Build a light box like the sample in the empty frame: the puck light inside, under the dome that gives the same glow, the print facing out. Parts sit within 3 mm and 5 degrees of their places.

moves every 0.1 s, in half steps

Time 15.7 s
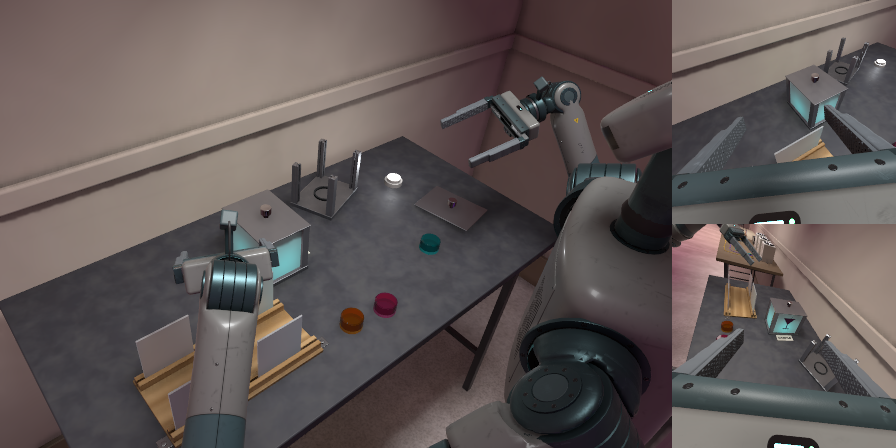C539 R581652515411537473465482592128e678691492 L461665426480553583596493527128e481678301

R501498496 L501498496
R501492496 L501494496
R501480496e499482502 L501480496e500484500
R501462498e499464502 L501462498e499466502
R501444498e499448504 L501444498e499448502
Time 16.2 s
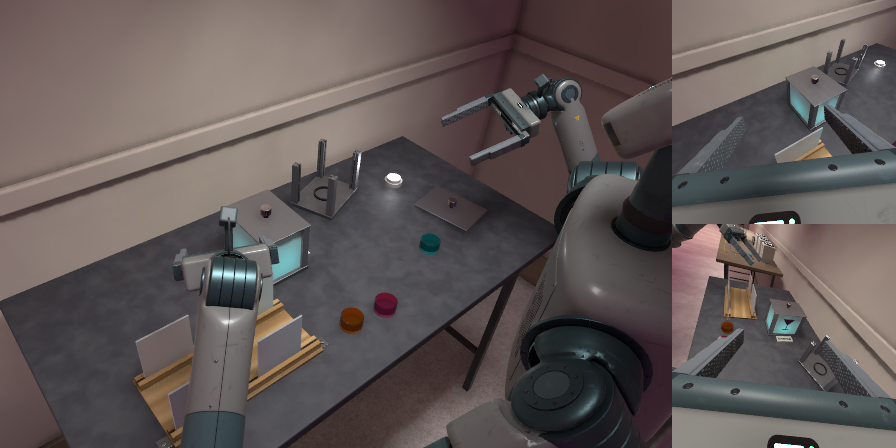C539 R581649515411537473465482592128e678689493 L461663426480553583596493527128e481675301

R501432496e499438508 L501434496e497440503
R501436496e500440506 L501436496e497442503
R501440496e499444504 L501440496e497444501
R501446498e500448500 L501446498e499448502
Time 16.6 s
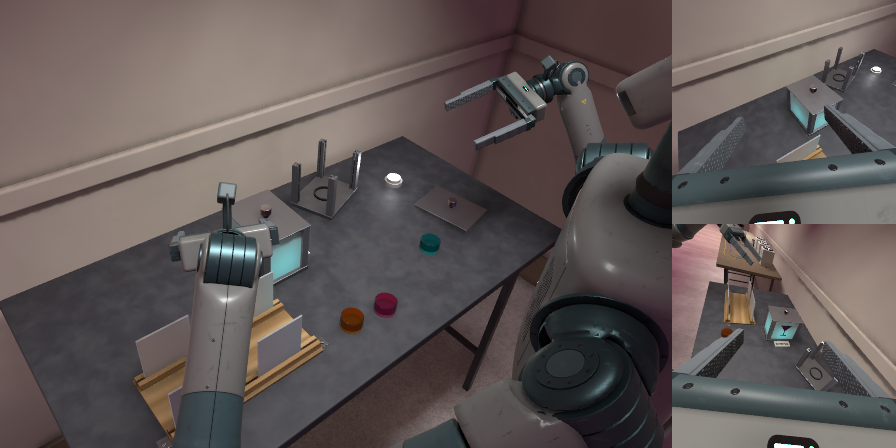C539 R581639515411537473465482592128e678679493 L461652426480553583596493527128e481665301

R501444498e499446502 L501446498e500448500
R501448496e498448499 L501448498e502450501
R501458496e499454491 L501458496e505454497
R501474496 L501474496e506470496
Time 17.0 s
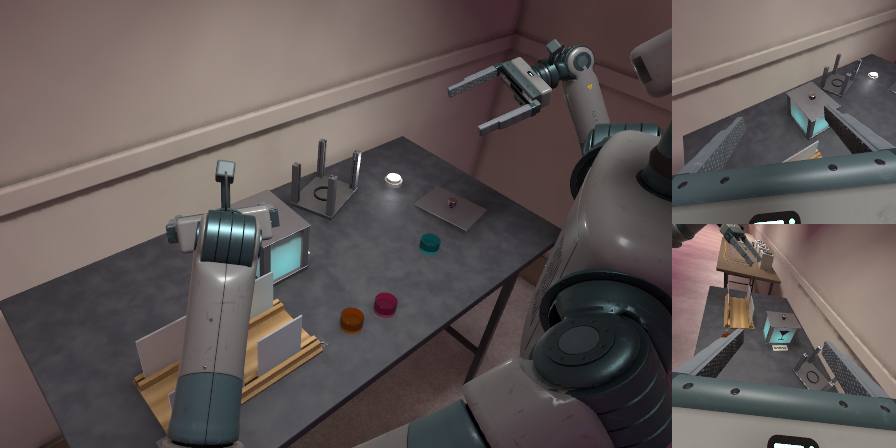C539 R581630515411537473465482592128e678670493 L461644426480553583596493527128e481657301

hold
hold
hold
hold
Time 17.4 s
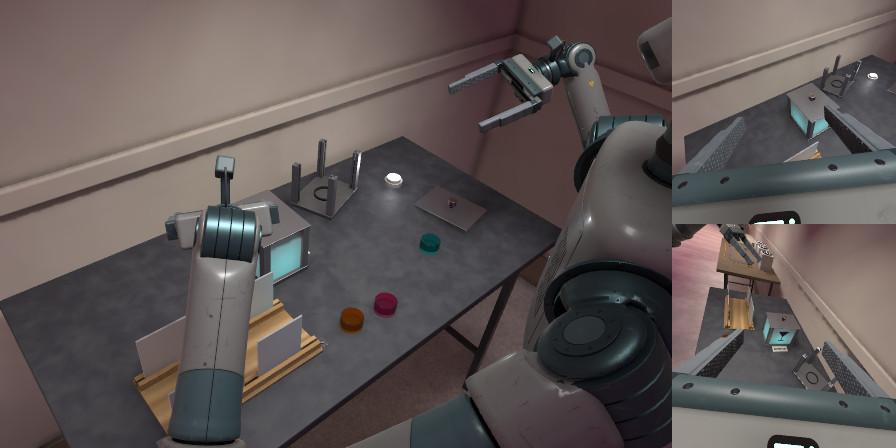C539 R581629515411537473465482592128e678669492 L461643426480553583596493527128e481655300

Re492504504
Re477514505
Re464522507
Re456524507
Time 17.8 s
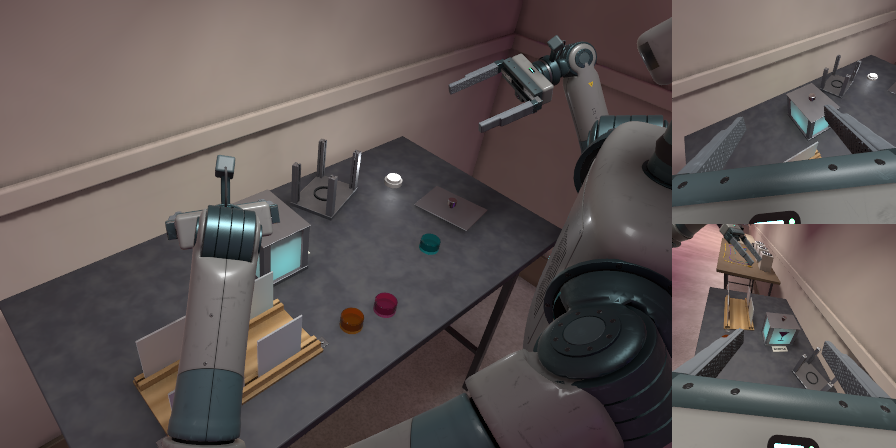C539 R581629515411537473465482592128e675670493 L461643426480553583596493527128e481655300

R501496498500500500460e459518510 L499498496
R499486502501500498460e482498517 L496498486500498500500
R499482510504502495467e504474527 L487500470498494499500
R491492533509504486500e515452539 L474498443496488499500
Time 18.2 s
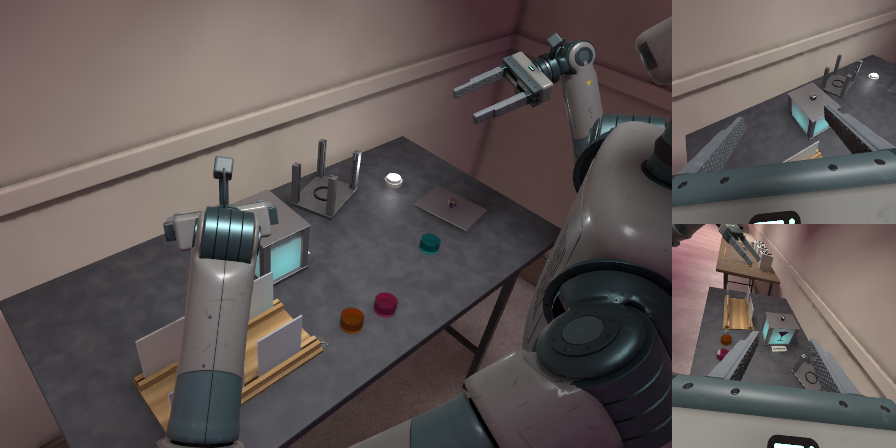C539 R580628516411538473465482592080e671671495 L460643425479553582596493528128e481655299

R483514558514508477500e515440545 L461500420494482498500
R476546580517512468500 L451500400492478498500
R473570594519514462500 L445502391492476498500
R474588599518516459500 L443500386490476497500
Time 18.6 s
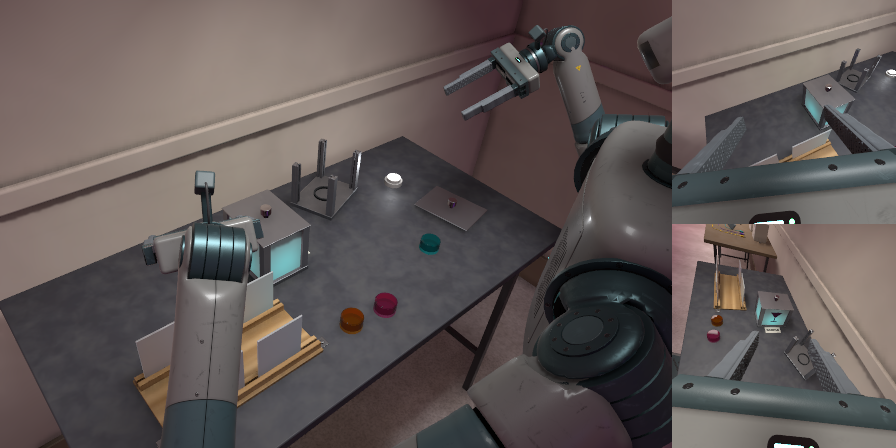C539 R577634527418554482466480592080e673661502 L453643410471556577592493539128e483652288

R475598601514516458500 L443502385490476497500
R478602600512518458500 L444500383490474497500
R479604596510518457500 L444502383490474497500
R480606594508518456500 L444502383491474495500
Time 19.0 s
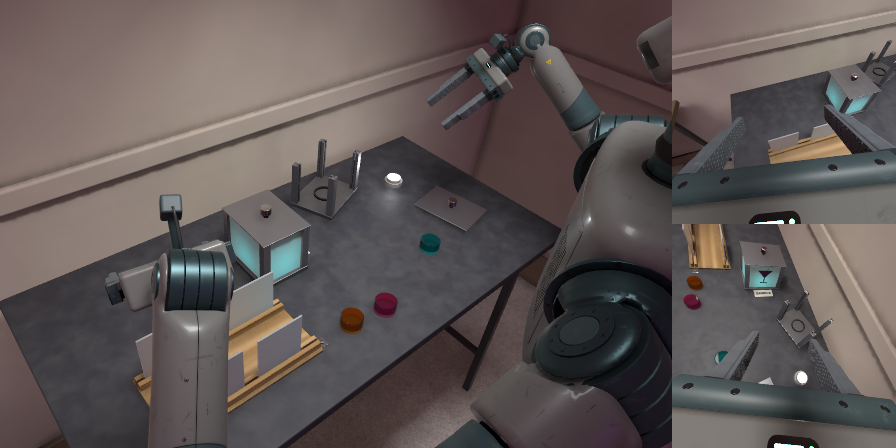C539 R572653546434575493471482594080e673649511 L442644389460561568584494554128e488645270

R480608592505518458500 L442500382491474495500
R481608591504520457500 L444502383491474495500
R482608587501520458500e459426556 L446502388491476495500
R485600577499518464500e451430553 L451500398493478496500
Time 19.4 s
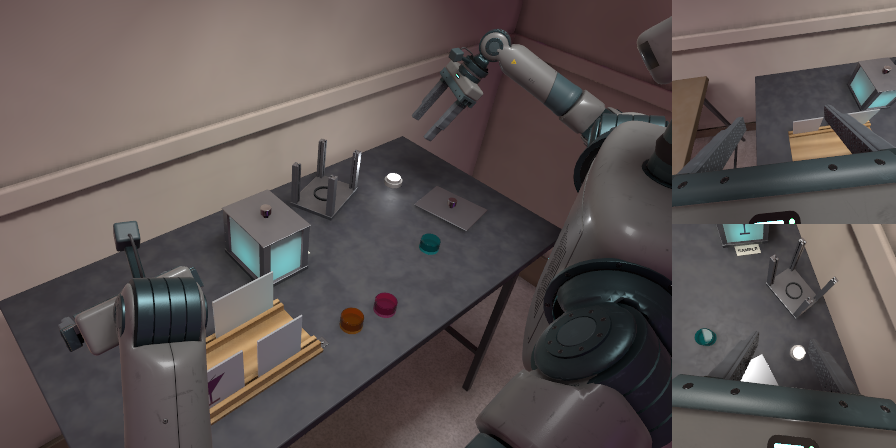C539 R568669560452588499476487596080e669638519 L434644372454565560576495565128e492640262

R488592568498518468500e445446545 L458500410493482496500
R491586560499516472500e439462539 L467498426494484498500
R492584556498516474500e428500527 L476498446496488499500
R491586552497514476500e415538516 L483500461498492499500
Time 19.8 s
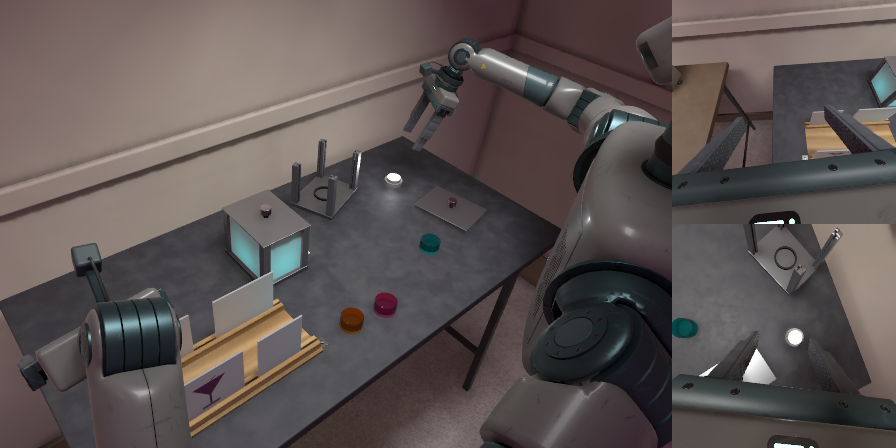C539 R566684571468595501483493598080e660632525 L427644359449568553569495572128e495636255

R486596548495514475500e401562507 L489500475
R483608547495514475500e389566504 L496500486498498499500
R482612541496512480500e395562499
R486610531497510484500
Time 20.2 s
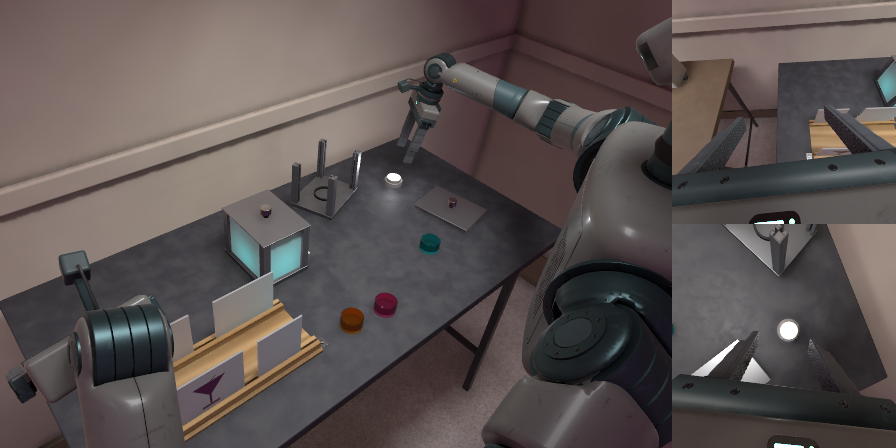C539 R564702579481598500490499600080e643642526 L426644356449569552568496573128e496635253

R490592518499506489500
R493568508500504494500
R497540503
hold
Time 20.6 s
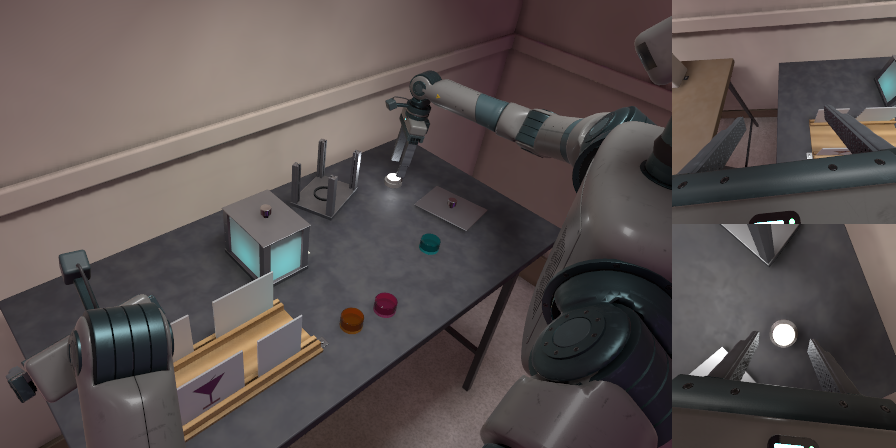C539 R563715582486599499493500600080e635647525 L426644356449569551568496573128e496635253

hold
hold
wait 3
R501496496
L503496497
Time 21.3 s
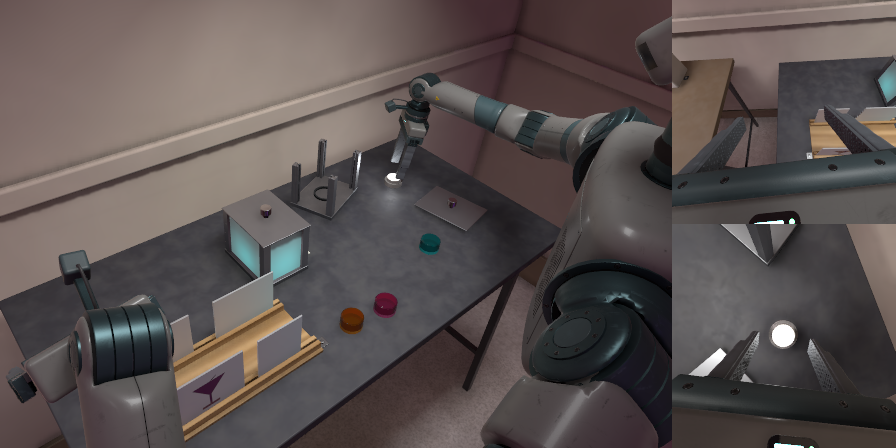C539 R562716582486599499493500600080e635648525 L426644356449569551568496573128e496635253

R503494497
R503496497
hold
hold
hold
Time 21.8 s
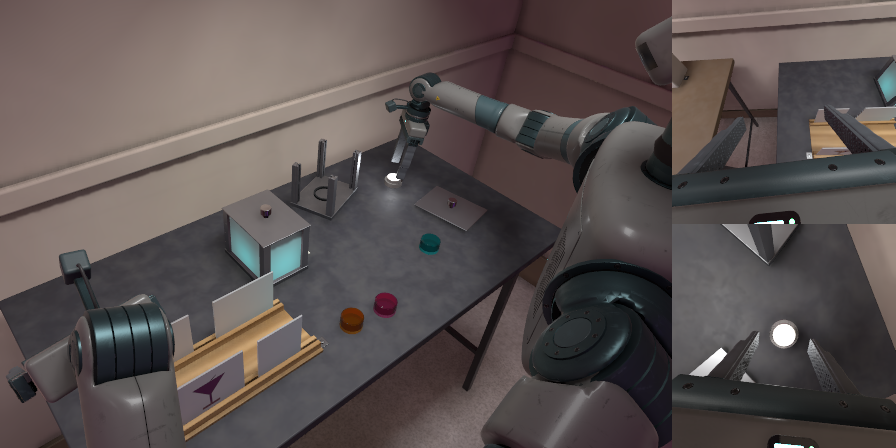C539 R563716582486599499493500600080e635647525 L426644356449569551568496573128e496635253

R497508497
R494520498
R490540497
R492550498
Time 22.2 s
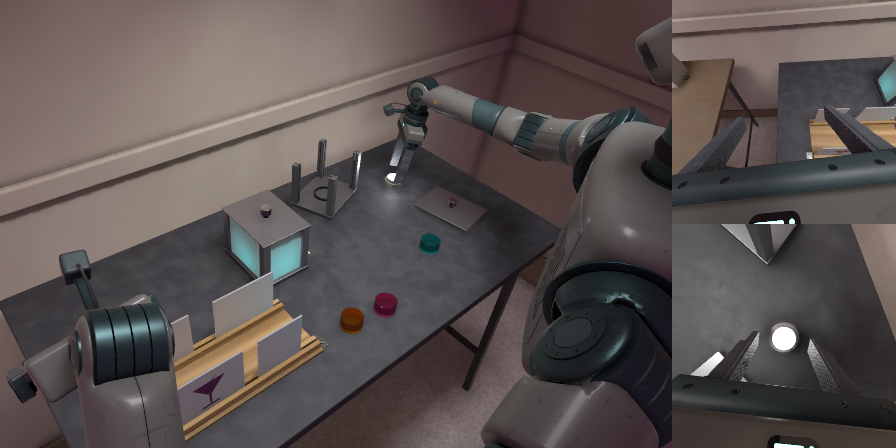C539 R561720582486599499493500600080e634649524 L426644356449569551568496573128e496635253

R494546498
R496534499
R499518497
hold
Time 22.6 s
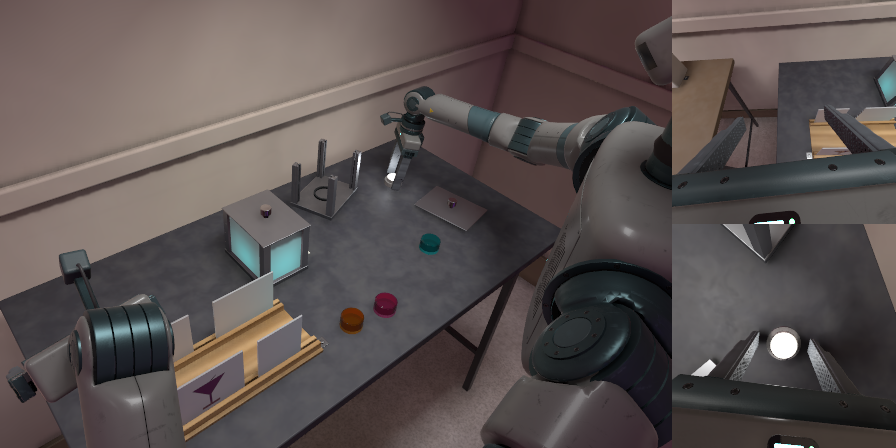C539 R561726582486599499493500600080e631651523 L426644356449569551568496573128e496635253

hold
hold
R500498500500500500460
R500498500500500500460
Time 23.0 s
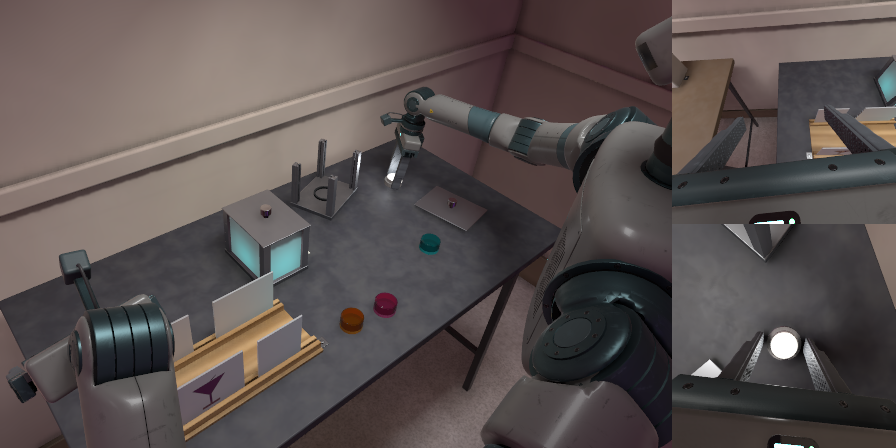C539 R561726582486599499493500600054e631652523 L426644356449569551568496573128e496635253

R501498498500500500460
R503498499500500500490
R503498499500500500490
R503498499500500500490
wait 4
R501486498
R501468498
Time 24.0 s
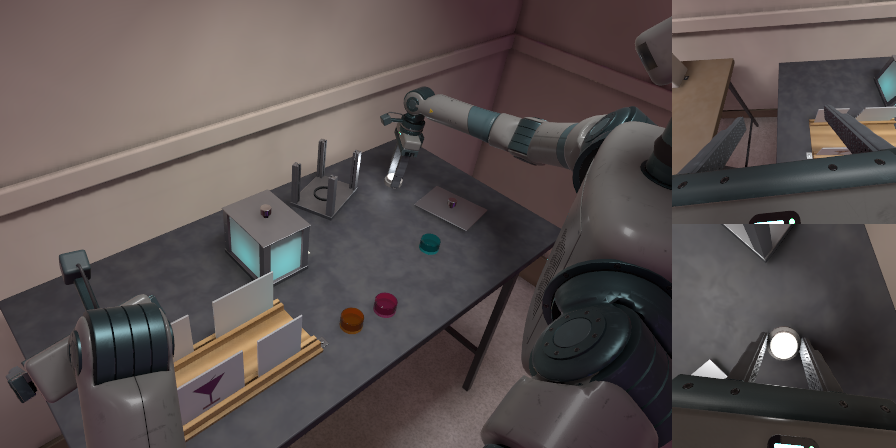C539 R561725582486599499493500600053e631651523 L426644356449569551568496573128e496635253

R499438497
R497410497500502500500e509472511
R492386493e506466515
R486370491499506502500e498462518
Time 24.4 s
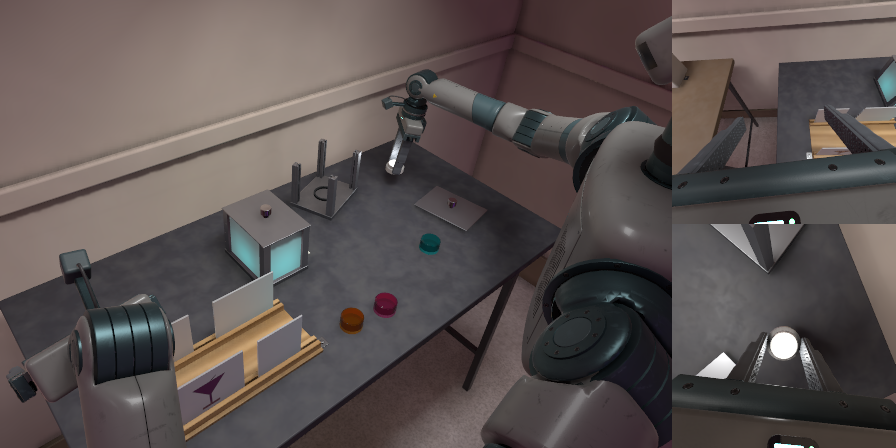C539 R560711581486599500494500600053e633647525 L426644356449569551568496573128e496635253

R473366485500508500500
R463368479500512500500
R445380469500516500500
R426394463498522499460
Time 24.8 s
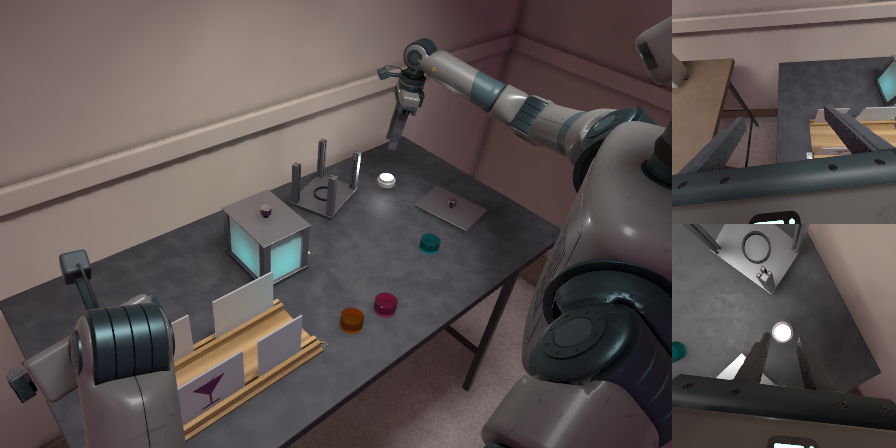C539 R553690578486599501502499600043e631641528 L426644356449569551568496573128e496635253

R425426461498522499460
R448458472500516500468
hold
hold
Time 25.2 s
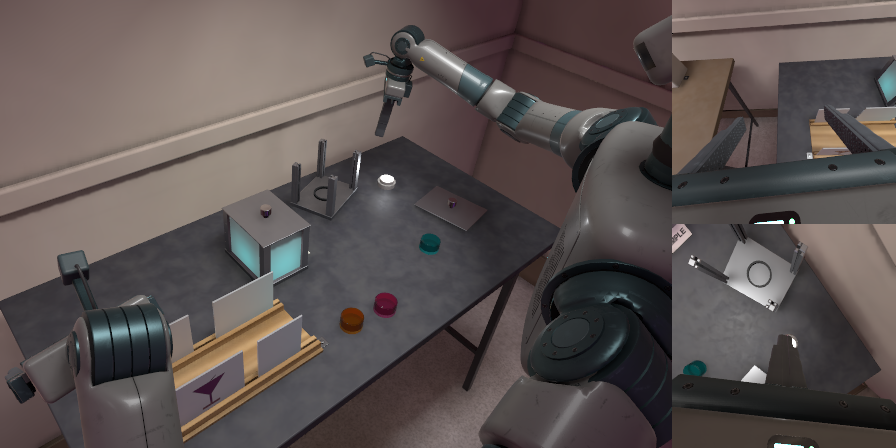C539 R544683574486599502510499599000e623640529 L426644356449569551568496573128e496635253

R503498499
hold
hold
R504510499500500500540
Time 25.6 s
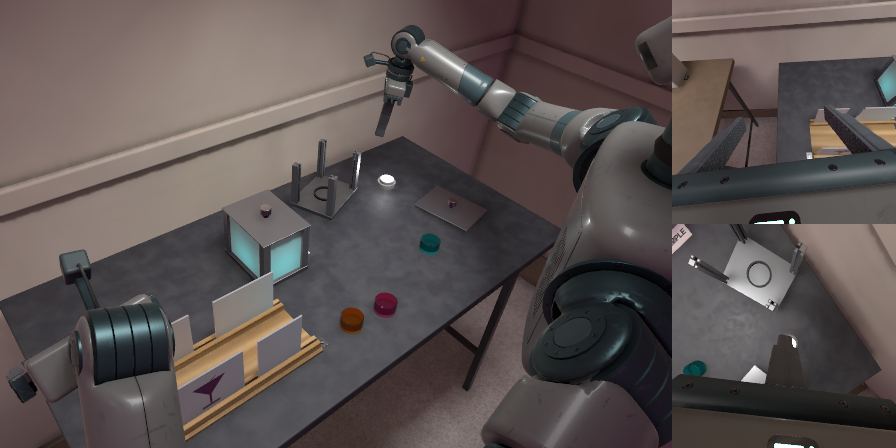C539 R544683574486599502510500599000e623640529 L426644356449569551568496573128e496635253

R512524502500500500540
R527550509500496500540
R541574516500492500540
R556594523500482500500
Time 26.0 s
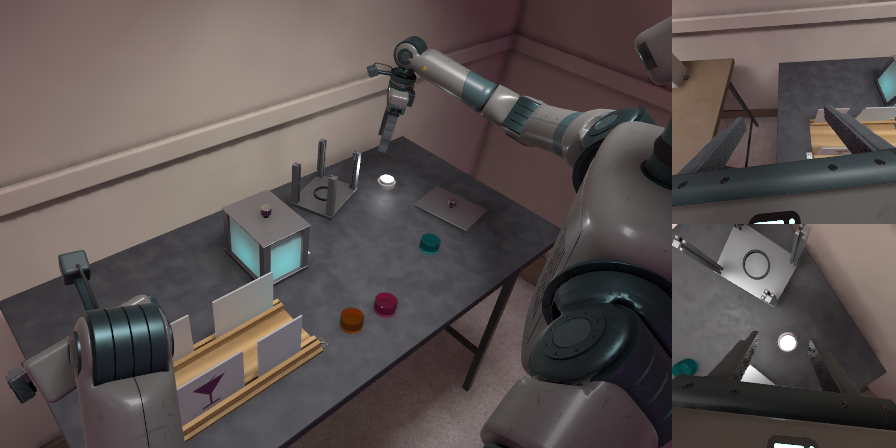C539 R548692576487599501508500600080e626641528 L426644356449569551568496573128e496635253

R563604525500474500500
R554608520500474500500
R537604514500482500500e509534484
R519584506500490500500
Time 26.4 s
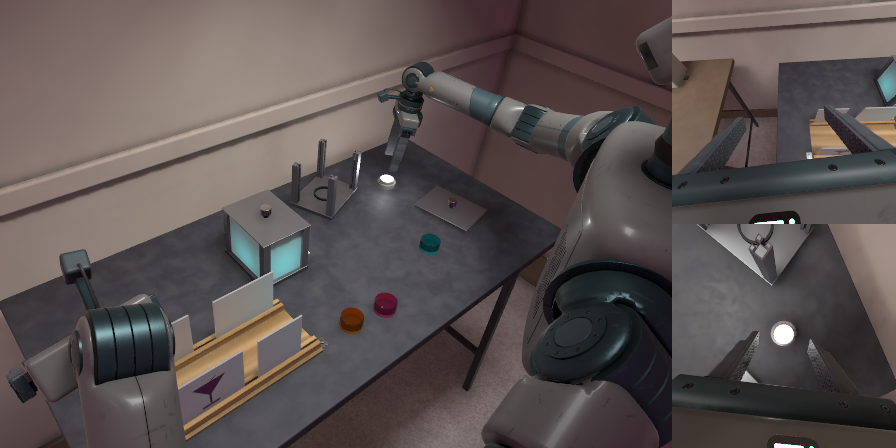C539 R556710579486599499494500600080e632645526 L426644356449569551568496573128e496635253

R506560500
R501532498502498501500
hold
hold
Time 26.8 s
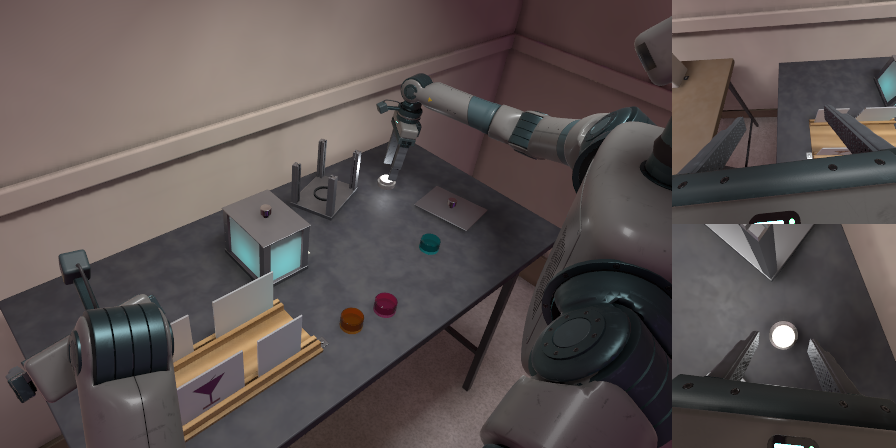C539 R557716579486599499493500600080e631648525 L426644356449569551568496573128e496635253

hold
hold
R501508498
R499522497
R497540497
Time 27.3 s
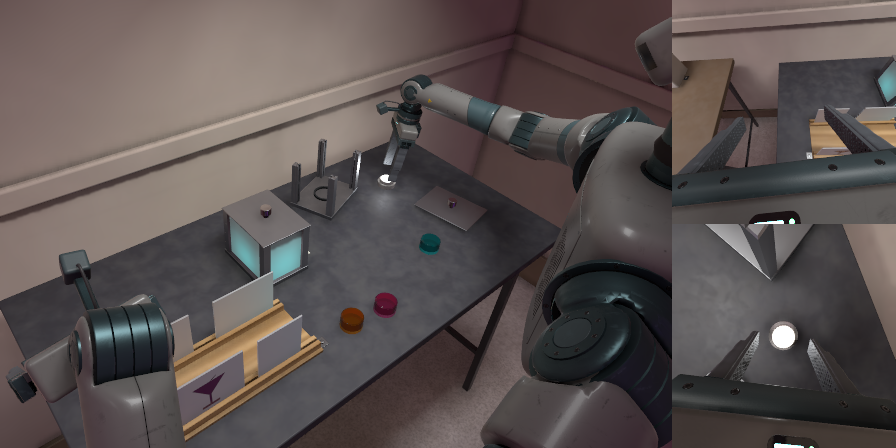C539 R556717579486599499493500600080e631649525 L426644356449569551568496573128e496635253

R495550496
R494546498
R496532499
R496516499
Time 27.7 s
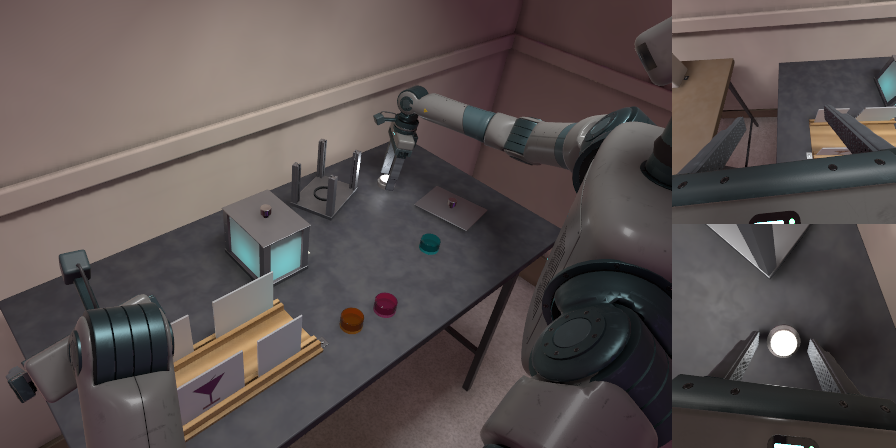C539 R555725579486599499493500600080e629652523 L426644356449569551568496573128e496635253

R499506497
hold
hold
R503498499500500500460
